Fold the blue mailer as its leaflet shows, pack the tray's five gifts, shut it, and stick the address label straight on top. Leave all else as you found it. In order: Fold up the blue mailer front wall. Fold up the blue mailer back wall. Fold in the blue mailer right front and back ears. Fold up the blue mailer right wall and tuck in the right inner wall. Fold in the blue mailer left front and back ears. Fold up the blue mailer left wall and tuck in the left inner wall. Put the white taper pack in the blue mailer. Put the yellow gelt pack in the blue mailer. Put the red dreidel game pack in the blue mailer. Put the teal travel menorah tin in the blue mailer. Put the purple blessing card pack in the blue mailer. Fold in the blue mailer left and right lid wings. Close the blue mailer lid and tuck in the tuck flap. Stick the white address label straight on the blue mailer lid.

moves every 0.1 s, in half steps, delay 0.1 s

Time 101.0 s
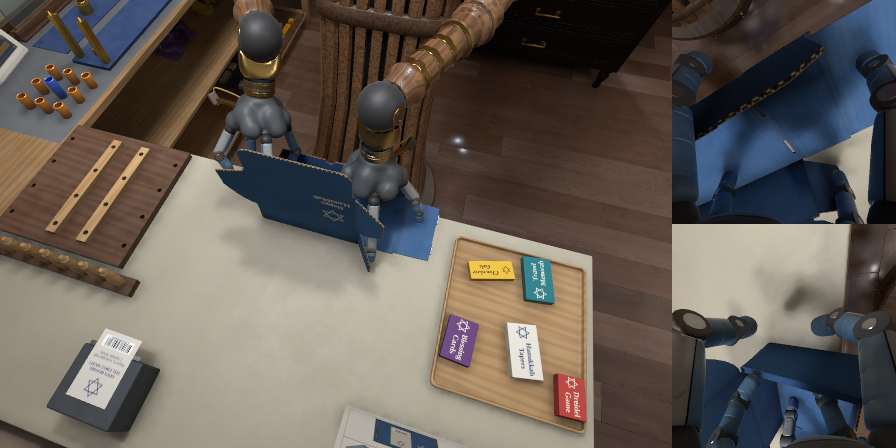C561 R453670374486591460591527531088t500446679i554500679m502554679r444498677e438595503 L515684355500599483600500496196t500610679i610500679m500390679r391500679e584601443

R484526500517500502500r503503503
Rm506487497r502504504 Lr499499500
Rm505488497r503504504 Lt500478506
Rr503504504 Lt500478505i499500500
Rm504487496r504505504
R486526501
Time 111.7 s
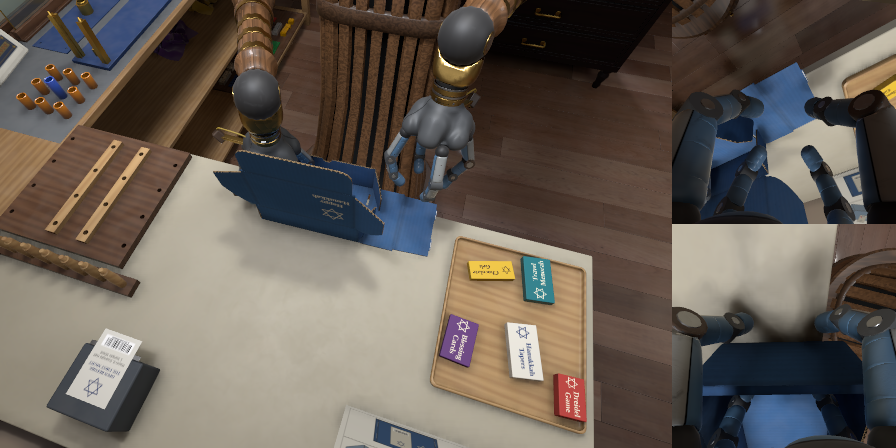C561 R461682373496600500588503547097t500441679i560500679m499557678r439501679e451601475 L543661364492596472600509500070t500545679i545500679m500455679r455500679e606591467

Rm497512503 L531518547492474511500t500508500i508500500m500492500r492500500
Rm497513502r491501502 L530526549491472513500t500502500i502500500m500498500r498500500
L529536552490474515500t500507500i507500500m500493500r493500500
Rm498514502 L527542551490476515500t500502500i503500500m500497500r498500500
L526546548490476515500t500507500i508500500m500492500r492500500
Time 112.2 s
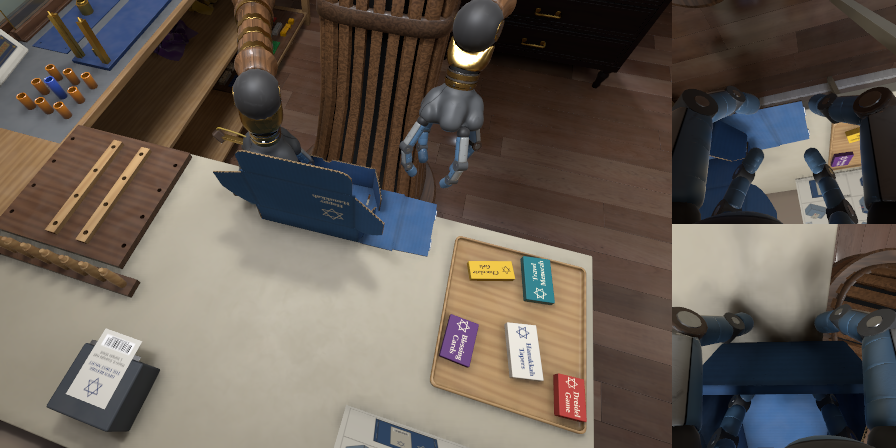C561 R461682373496600500588503547097t500441679i560500679m500557678r440501679e451601475 L551668377488591461595522524085t500553679i552500679m500448679r448500679e612580488

Rm498515502 L523550542490480515500t500502500i502500500m500498500r498500500
L519552533488484514500t500507500i507500500m500493500r493500500
Rm498516503 L516554525487488511500t500502500i502500500m500498500r498500500
L514554512486492508500t500507500i508500500m500493500r492500500
Rm498516503r492500502 L511556501485496507500t500502500i502500500m500498500r497500500
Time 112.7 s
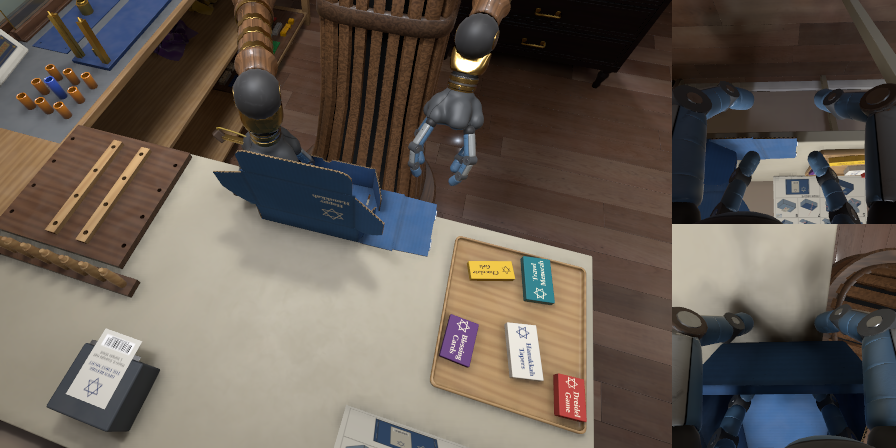C561 R461682373496600500588503546098t500441679i560500679m499558678r439501679e451601475 L557682386485585449586537535098t500559679i559500679m500441679r442500679e609572502

L508562498483500507500t500507500i507500500m500493500r493500500
Rm499516502 L507566495482500504500t500502500i502500500m500497500r498500500
L507566492481500506500t500507500i508500500m500492500r493500500
L506566489481500506500t500502500i503500500m500497500r497500500
Rm500516502r493500502 L505560482482500504500t500507500i508500500m500493500r492500500
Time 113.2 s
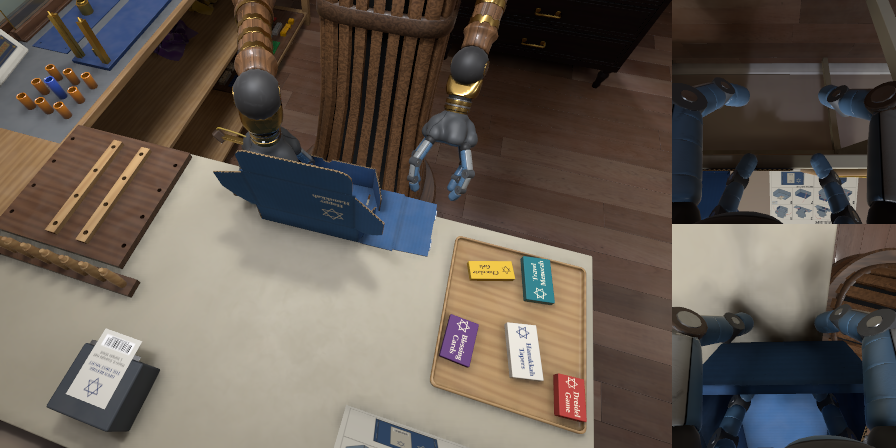C561 R461682373496600500588503547099t500441679i560500679m499560679r439500679e451601475 L558699384480574435583548529113t500566679i566500679m500434679r434500679e601575501

L502548476485500503500t500502500i502500500m500498500r497500500
L496524466492500502500t500507500i507500500m500492500r493500500
L495504463t500503500i503500500m500497500r497500500
Rm500515503 L497498476t500508500i508500500m500492500r492500500
Lt500511500i511500500m500489500r489500500
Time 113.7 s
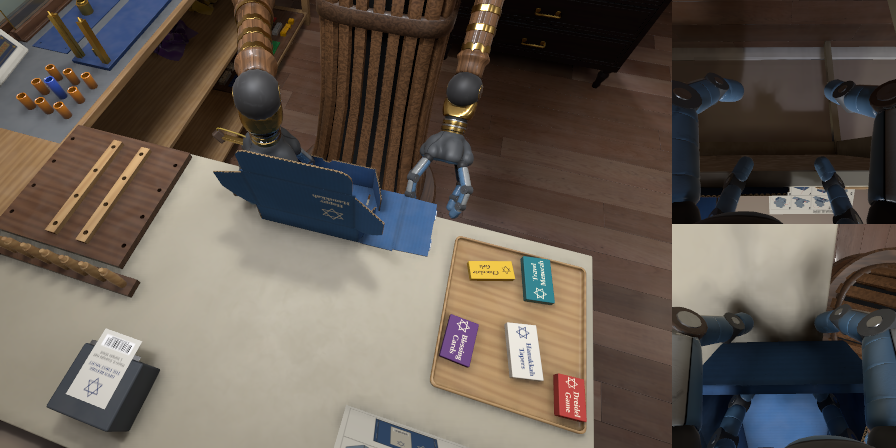C561 R461682373496600500588503547100t500441679i560500679m499560679r440500679e451601475 L558706376478567429582552524126t500573679i572500679m500427679r427500679e593583494

Rm500514503 Lt500515500i516500500m500484500r484500500
Rr493500501 Lt500518500i518500500m500482500r482500500
Lt500517499i519500499m500481499r481500499
Lt500518499i519500499m500481499r481500499
Rm501514503 Lt500513500i517500499m500483499r484500499
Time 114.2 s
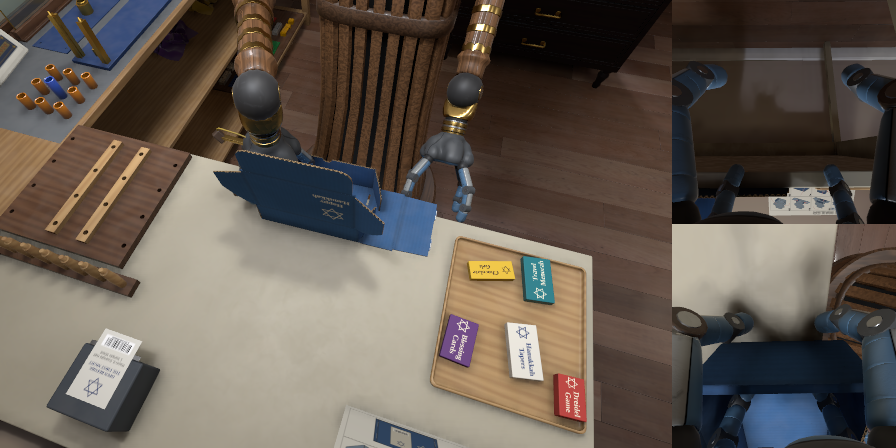C561 R461682373497600501588503547100t500441679i560500679m499560679r440500679e451601475 L558706376478567429582552524173t500597679i596500679m500404679r404500679e593583493

Rr493500502 Lt500508501i511500500
Lt500505500
L498500499t500504499m500498500
Lt500502499
hold
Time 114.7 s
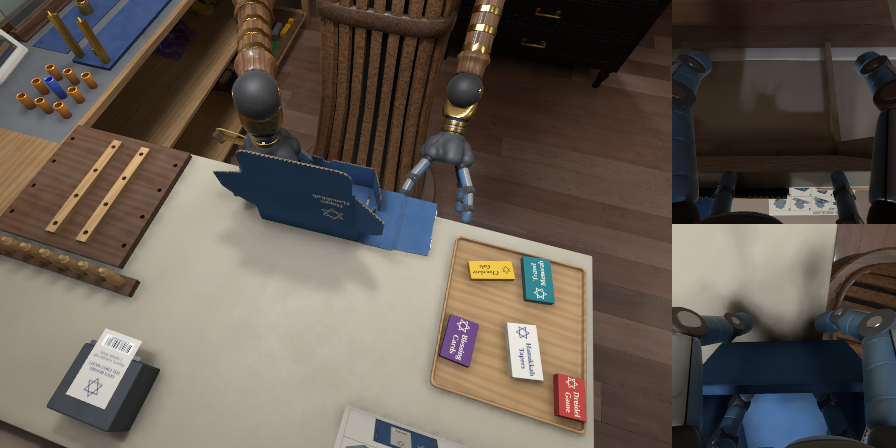C561 R461682373497600501589502546099t500441679i560500679m500560679r440500679e451601474 L558706376478567429582552524196t500610679i610500679m500390679r391500678e593583493

hold
Lm499499500
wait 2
L495480509500498500500
Rm501514503 L491462516500494500500
L490462515502494501500
L486466504500496504500m499498499
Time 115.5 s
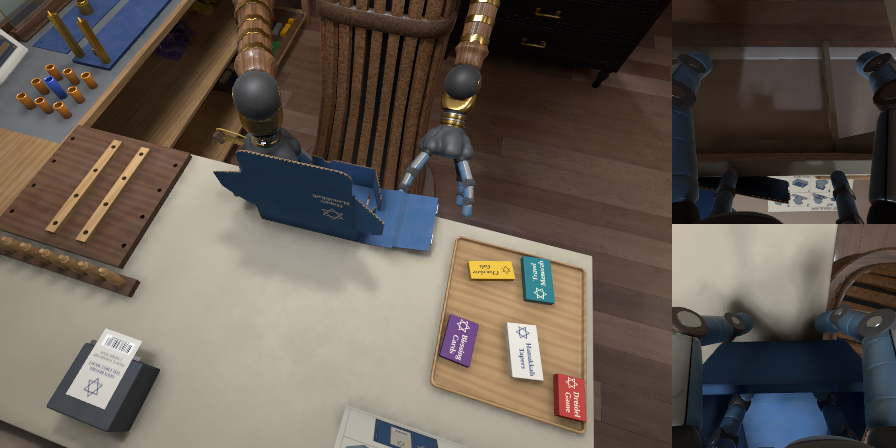C561 R461682373497600501588503547099t500441679i560500679m500560679r440500679e451601474 L557701379480567429581552526196t500610678i610500679m501392680r391500678e592580498

L486468501501498507500
L486470501502500508500m498493497
Rm502514502 L480472503508502511500m497492496
L475474504511502513500m497491496
L472474505515500515500m497491496
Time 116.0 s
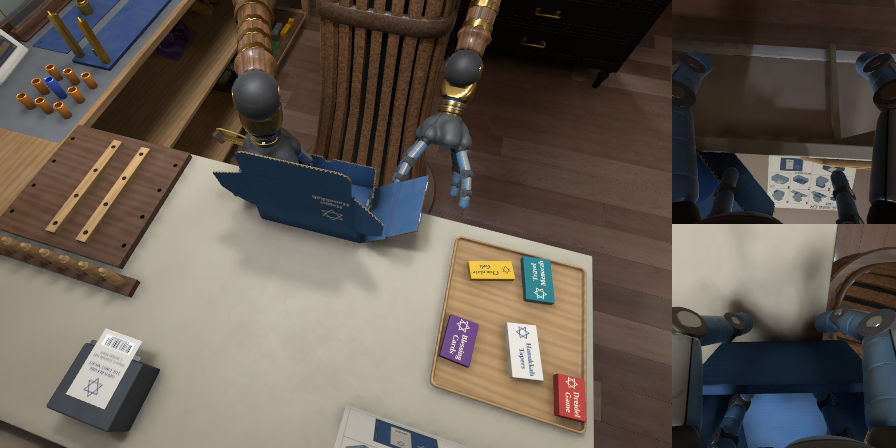C561 R461682373497600501589502546100t500441679i560500679m500560679r440500679e451601474 L552693380476569432578556529196t500610678i610500679m501394680r391500678e597577501

L471474507519500515500
L472474510525504513500m499493497
L473474508528506511500t500498500i498500500m501499499r502500500
L476470503529508509500t500495502i494500502m502506502r506500502
L478466499530510507500t500491503i488500504m502513504r513500504e566506438
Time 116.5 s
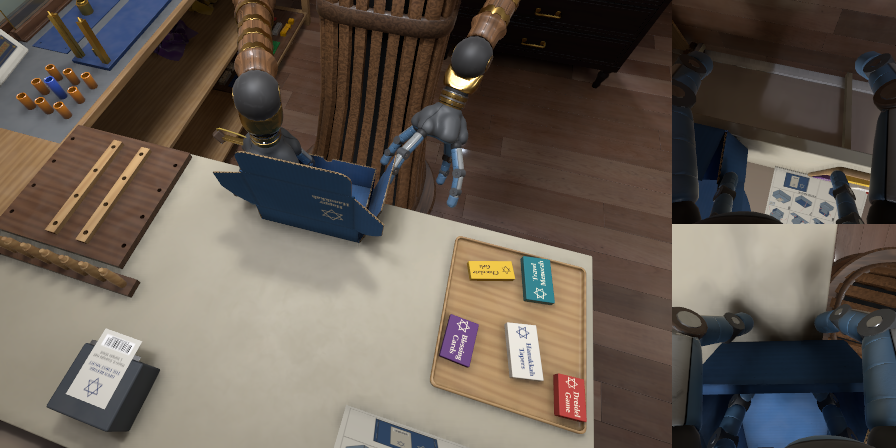C561 R461682373496600501589503546100t500441679i560500679m500560679r440500679e451601474 L544686383466579449572557540196t500609679i609500679m498390678r392500679e615575493

L482462488532510504500t500483504i476500506m502525506r525500506e552512430
L484456471535512499500t500483504i475500505m501523505r525500505
L480452448533512493500t500479503i468500503m501529503r531500503
L475450429534512489500t500484501i476500500m501522500r524500500
L472450421534512489500t500486499i480500498m501519498r520500498
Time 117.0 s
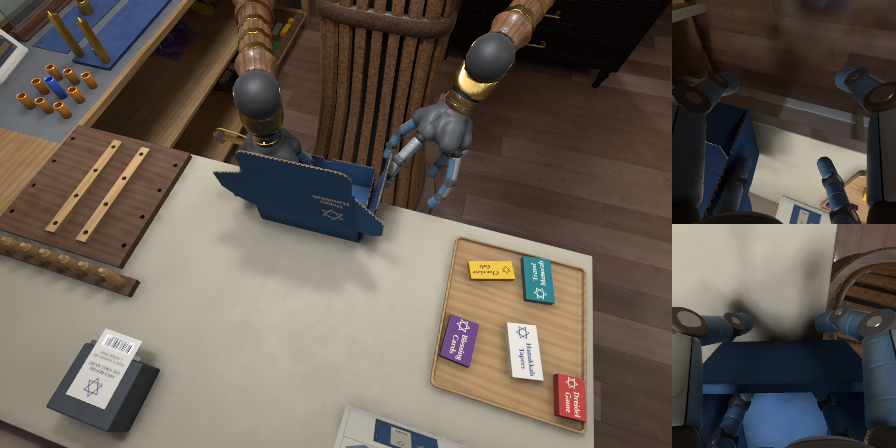C561 R461682373496600501589503546099t500441679i560500679m500560679r441500679e451601475 L539675376463590478576543549140t500585684i576500685m499425686r425500685e626580473

L470450422531512489500t500489497i487500496m501512496r513500496
L468456433528510490500t500498496i506500495m501492494r493500495
Rr491500502 L465464442523508492500t500496496i508500496m501488494r491500496
L462474461515506497500t500504497i515500497m501479494r485500497
L459482480510504499500t500498499i505500498m500488496r495500499
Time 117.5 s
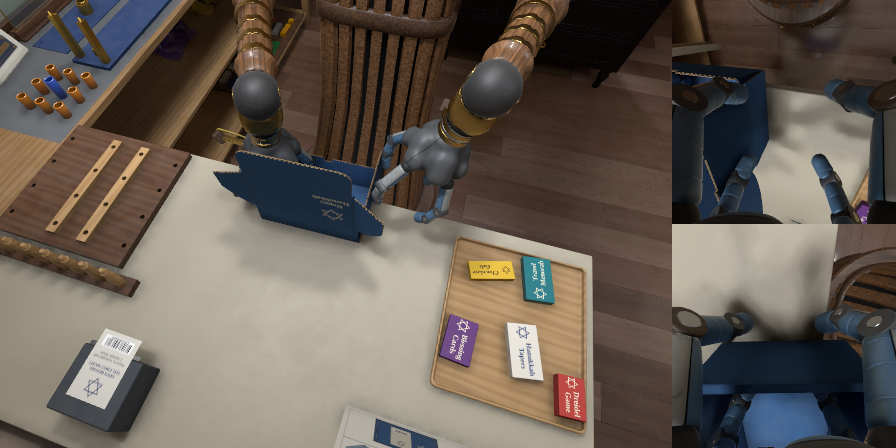C561 R461682373497600501589503546100t500441679i560500679m500560679r441500679e451601475 L531663358469595505583525550121t500572680i568501680m500431679r432500680e606596447

L456490492504500500500t500505500i508499499m500492500r493500500
L455500498504500502500t500497500i500499500m500503502r501500500
L457512504503500504500t500496500i496498500m501507503r506500500
L455518507502500505500t500490499i487498499m501515501r515500499
Rm501513503 L459522507502500505500t500483497i475498496m501525497r526500496
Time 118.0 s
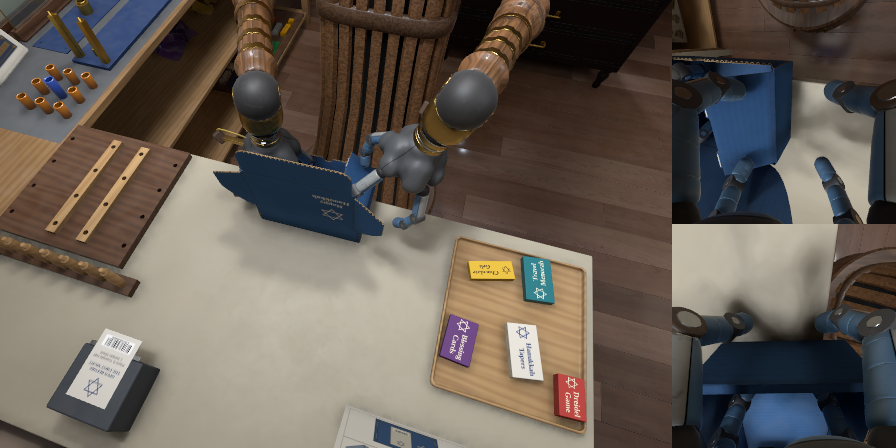C561 R461682373497600501589503546100t500441679i560500679m500560679r441500679e451601475 L519662358467594510583524550123t500571679i570501679m499429678r429500679e595599440

Rr490500502 L462522507500500504500t500480497i472499495m501528495r528500494
L467522507t500474494i467500491m501534491r533500490
R501518507 L471522507t500481496i477500494m501524494r522500494
R499504506r490499502 L479524505498500495500t500487498i488500498m500514498r512500498
R500488504 L485524506499500490500t500509505i517500508m500484508r487497507
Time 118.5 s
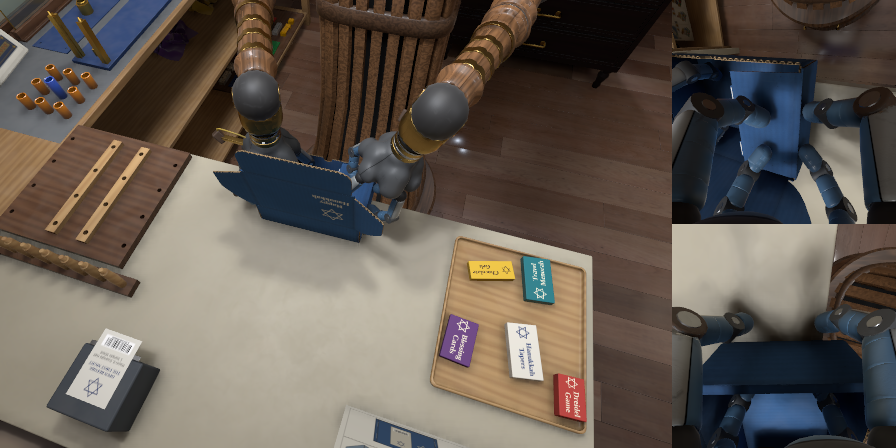C561 R461682373496600501589503546101t500441679i560500679m499561679r440500679e451601475 L510668359465593510582526551053t500540673i532500670m500468671r464504671e592600439

R498488504500498504500m502510501 L487522507494500481500t500511506i521500509m500480509r485496508
R494494503m500497499r504500499 L491522504491500470500t500510505i520501507m499479508r483497507
R485500507498498499500m499490498r508501498 L496522503490500465500t500501501i505500502m498487504r494499502
R478500506497498496500m499489498r508501498 L501522503491500466500i499500500r501500500
R473502508498498495500m499492498 L507522499494500474500i497500500m498497501
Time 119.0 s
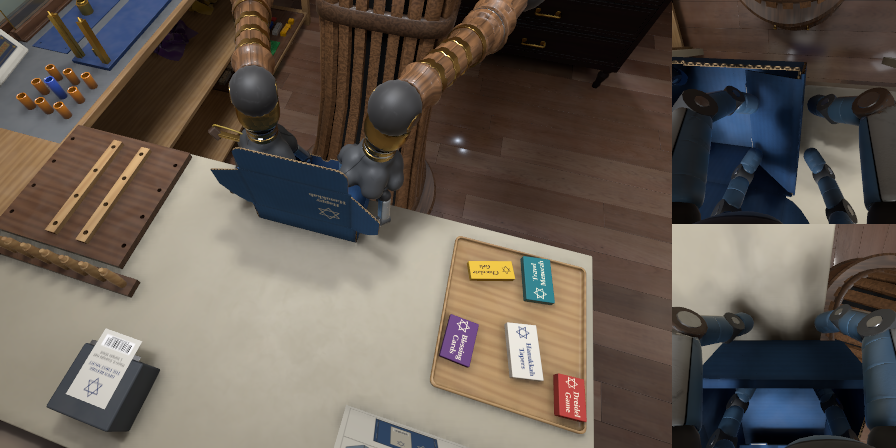C561 R459681374496600501588503548105t500441679i560500679m501566680r437500679e450601476 L509674359487599504586509549083t500549679i551499679m500446680r449499680e586601436

R473502508498498495500 L513524498494500481500i497501499m499502499
R473500508498498495500r501500500 L517524498495500488500i496501499m500506498
R475498509 L523522496497500494500t500501500i498501499r500500499
R471500511 L539514492i499501500r499500500
R466500511m502498500r501499500 L551504489i500501500
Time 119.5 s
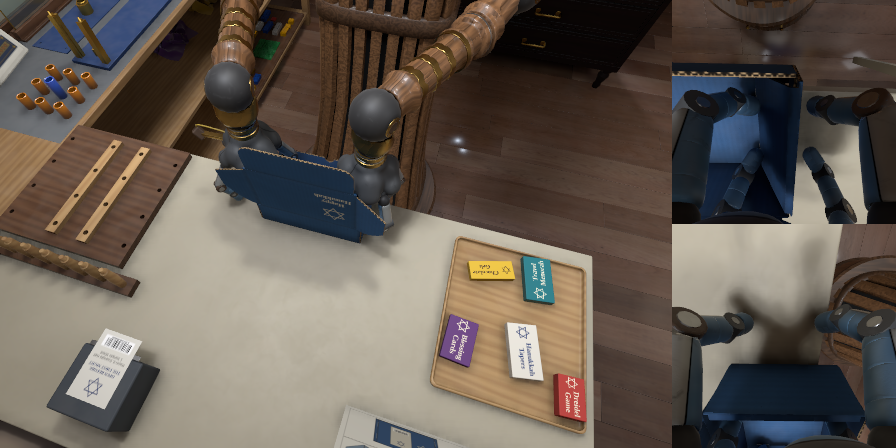C561 R451681376500600500587500549101t500441679i560500679m499562679r439501679e448601479 L514681358500600500587500549080t500549679i549499679m500449679r452500679e583601434

R469500511r502498500 L552500488t500501500m499503499
R471502511m505492500r507495500 L555502487r499500500e524498502
R476502510m507488499r511494499 L543504492i490507498m491511498r499500500
Rm508486499r513493499 Li488508498m490513498
Rm510483498r516491498 L517508498i485510497m487516497
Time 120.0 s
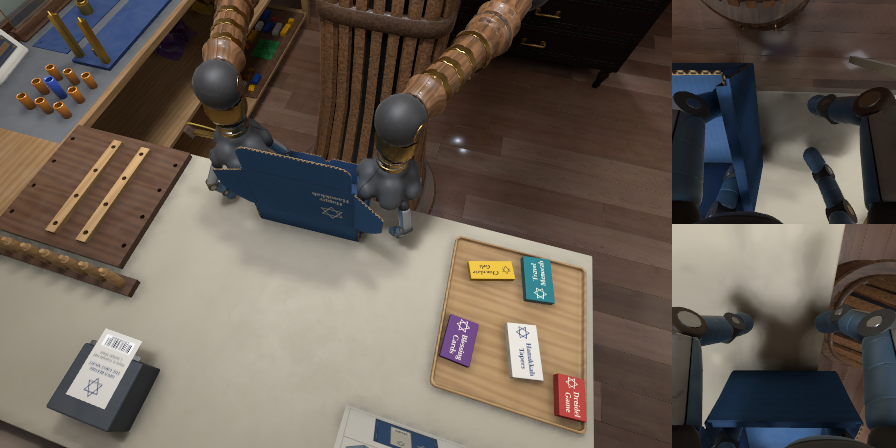C561 R448681377501600499587499549109t500441679i560500679m491570680r430509680e447601481 L522680355499600500587501549090t500550679i559491680m509441680r450500679e588601436

Rm512481498r518490498 L517514498i483512497m486517497
R487502507m513479497r520489497 L514518499i482513496m485519496
R493502505m514478497r522488497 L512518500t500501500i483512497m486517497r499500500
R508502502m515477496r523487496 L500512504i483513497m488516497
R522502498m515477496r522486496 L486504508i484513497m488516497
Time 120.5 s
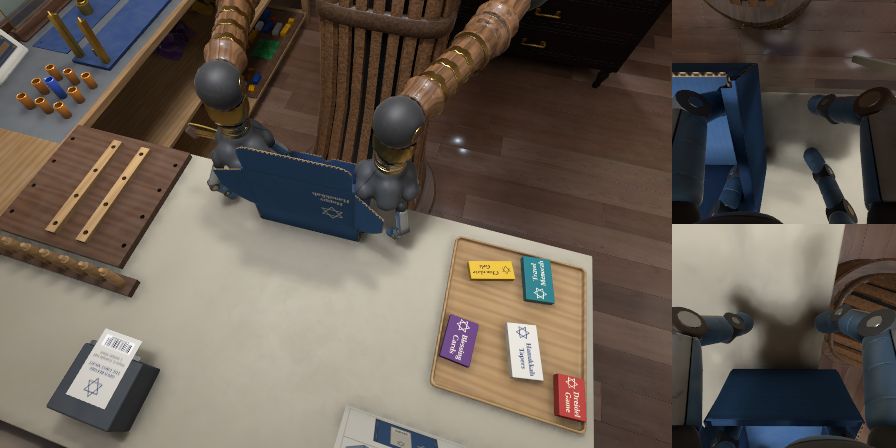C561 R449681376501600499587499549105t500441679i560500679m495566679r434505679e448601480 L520682356498600500587502549085t500550679i554495679m505446679r450500679e588601436

R514500499m515480495r520487495 L490502506t500501500i486513497m488514497r499500500
Rr515491496 Li490510497
Rr511494497 L508500502i493507498m494507498
R492500507m506490497r509495498 Li494506498m495505499
Rm506491498r508496498 Li495505498m496504499
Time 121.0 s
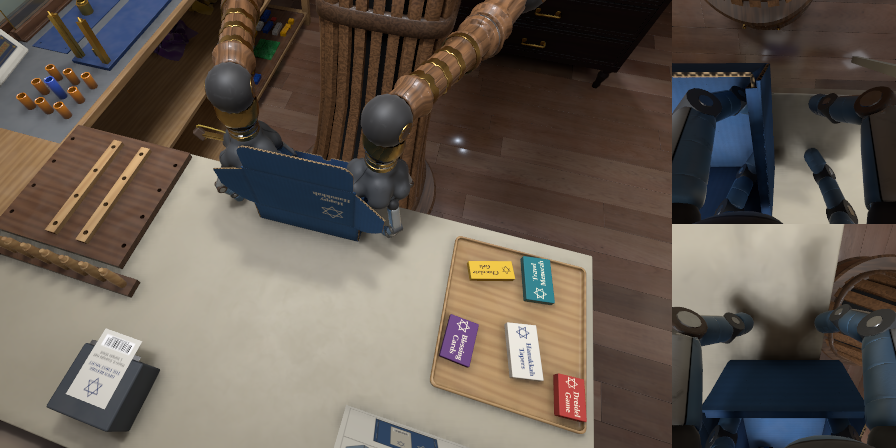C561 R453681375501600500587500549094t500441679i560500679m506554677r446494677e448601479 L517682357500600500587500549078t500551679i547504678m497454678r449500679e586601435

Rm505492498r507497499 Li496504499m496503499
Rm504493499r505497499 Li497504499m497502499
Rm503494499r504498500 L509496500491500500500i498503499m497501499
Rm502495499r504499500 L509488500479502505500i499503499
Rm502496499r503500500 L509480500473502508500t500501501i499503500m497500500r499500500
Rm501497499r502500500 L508478502470502509500t500501501i499503500
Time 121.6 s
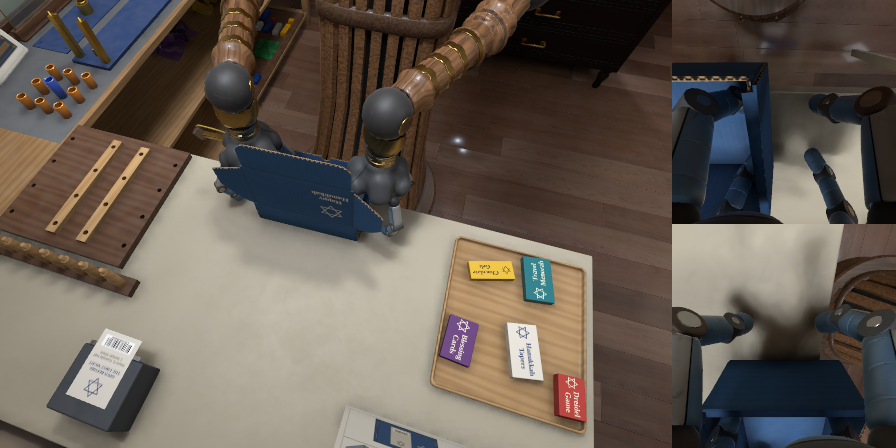C561 R452681375500600500587500549095t500441679i560500679m506555678r445495678e448601479 L517681357498600493587505548081t500551679i549502678m498451678r449500679e590600437

Rm500497499r501501500 L508478502468502508500t500501500i499502500m498500500r498500500
Rm499497500r501502500 L508478502468502508500i498502499r500500499
Rm499497500r500502500 L505474503467500510500t500502499i500502499m498499499r498500499
Rm499498500r500502500 L505472503466500513500t500501500i499501499m499500499r499500500
Rr500501500 L507474504466500511500t500502500i500501499m499498499r497500500
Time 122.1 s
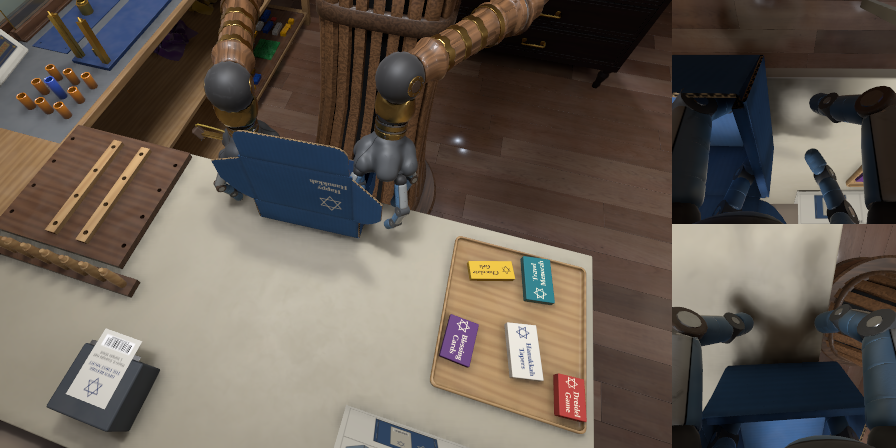C561 R452681375500600499587500549097t500441679i560500679m502557679r443499679e448601480 L518675356491593465587525543085t500553679i553502679m498448679r448500678e606596444

Rm499498499r500501500 L506476506470498509500e546480520
L504482505476494507500i499500499m499499500r499500500
Rr501499500 L506492506484490505500m499500500
Rm499499500 L507498508492482502500
L509498509497474501500i498500500
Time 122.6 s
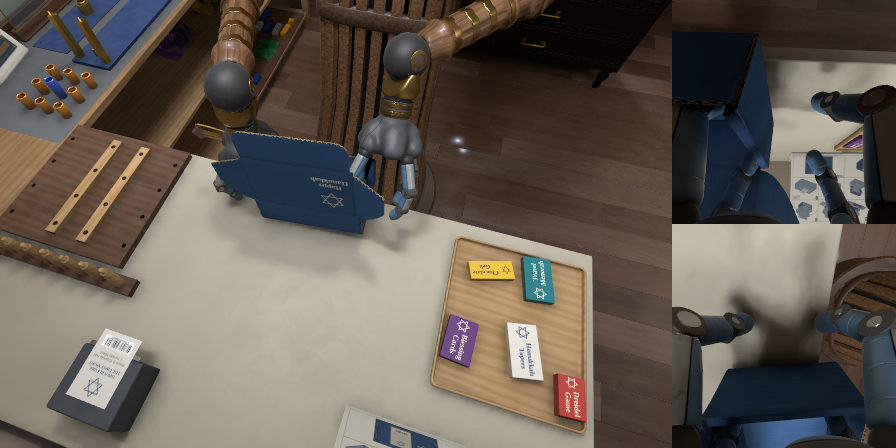C561 R452681376500600500587500549097t500441679i560500679m501558678r440501679e448601479 L519670356487582444583540539091t500555679i555501678m500444679r445500679e615592449

L506496506500478500500
Rm501500500r504497499 L504496502500488500500i498499500m495504499
Rr505496499 Li500499500m493505499
Li501499501
Rm502500500r506495499 Lm492506499
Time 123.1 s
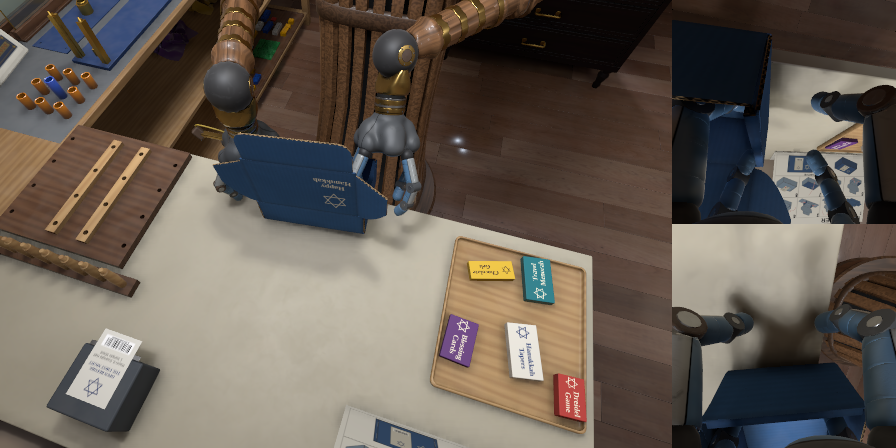C561 R452681375500600500587500549098t500441679i560500679m499559679r438502679e448601479 L520670357495582442577540550093t500555679i554501678m504442679r445500679e611593451

Lm491507499
R495504504m502500500r507494499
R497510505 L502498501500500500500m490507499
R497514505502500501500m502500500 L502500501
R497516505r508494499 L502500501499502502500m489507498
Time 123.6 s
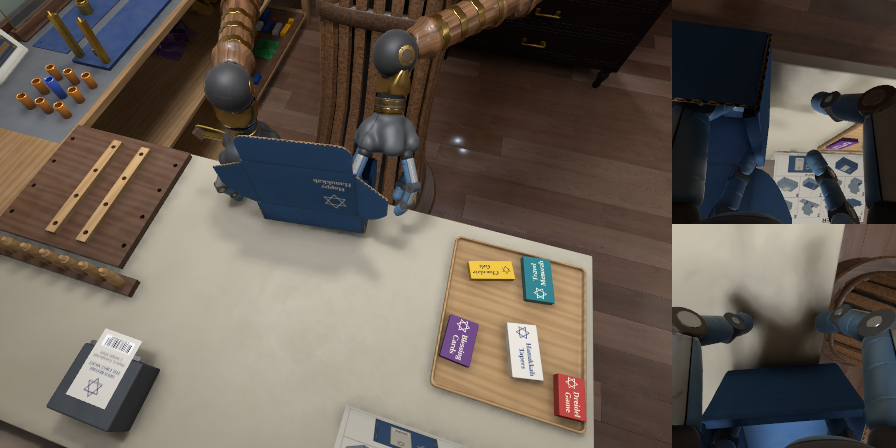C561 R452682375500600499587500550099t500441679i560500679m500559679r438502679e448601479 L520670357494582443577540549092t500555679i555500679m503443679r445500679e611594451

R495516504m501501500r508493499 Lm489507498
R494522506501500503500m500501501 L503498499499500502500m490507498
R496522507r506495500 L497498501499502502500m501501500
Rm499502502 Lm507497501
R494522506m498503502 L497500501m507495501
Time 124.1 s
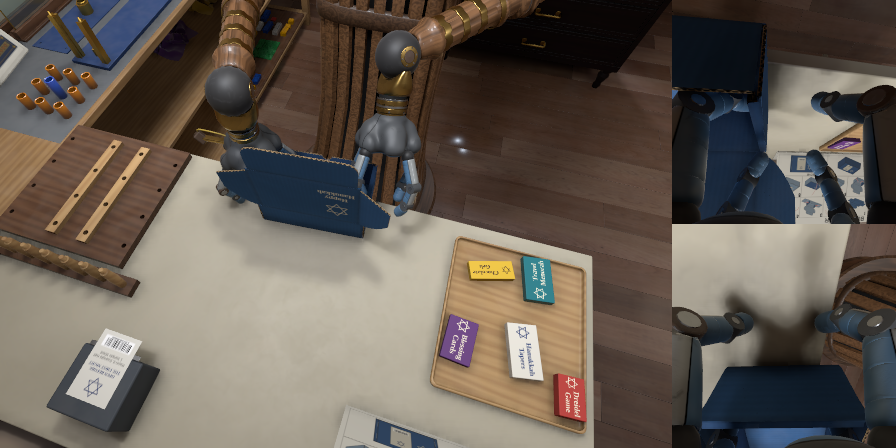C561 R453683375502600499586499551098t500441679i560500679m502558677r441498678e449601479 L520670357493581442578541548085t500555679i555500679m492450678r445500679e612593451

Rr505498501 Lm505496501
Rr504498501
Rm497504503
hold
Rr504499502
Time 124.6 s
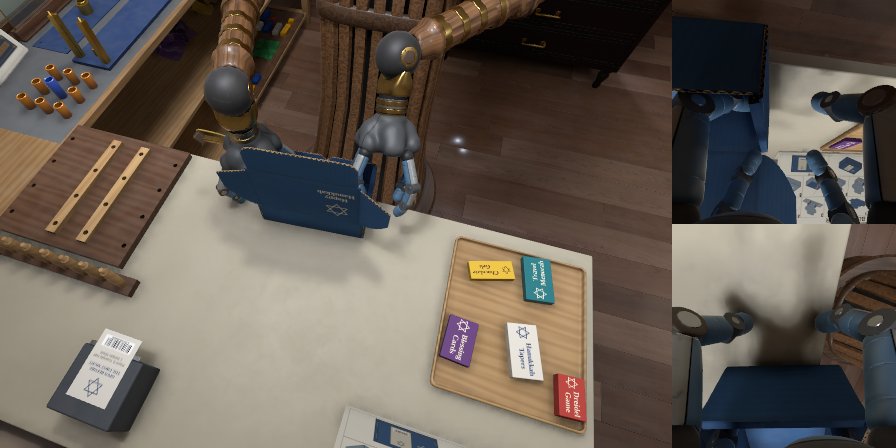C561 R453683375502600499586498551098t500441679i560500679m502558678r441498678e449601479 L520670357493581442578541547090t500555679i555500679m500446679r445500679e612593451

Rm496505503r503499502 L499496502
Ri499501500
Rr503499501
Rm495506502r502500501 L498500499
hold
L502498505502494501500
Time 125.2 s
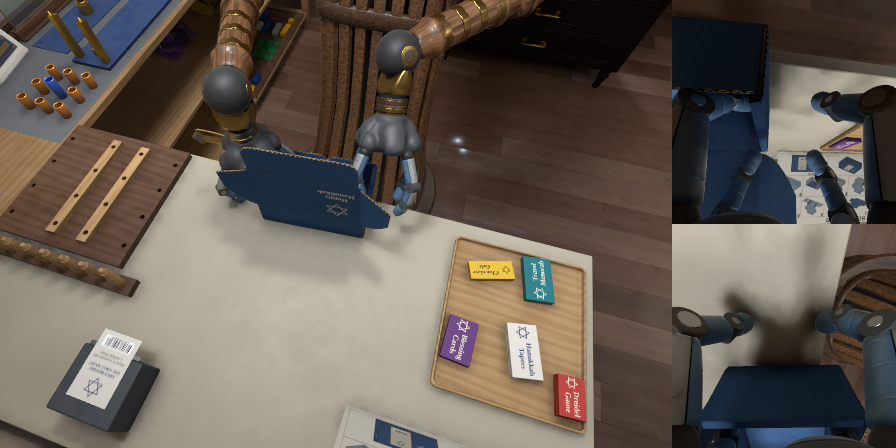C561 R452683375503600499586498551098t500441679i560500679m501558679r441499679e449601479 L520670357493581442578541547090t500555679i555500679m500446679r445500679e612593451

Rm495506502r502500501 L507494513502486501500
Rm494506502r501500501 L508494511500486500500
L506498506501490498500
L501504503505494498500
Ri500499501m494507503 L501508498510498499500
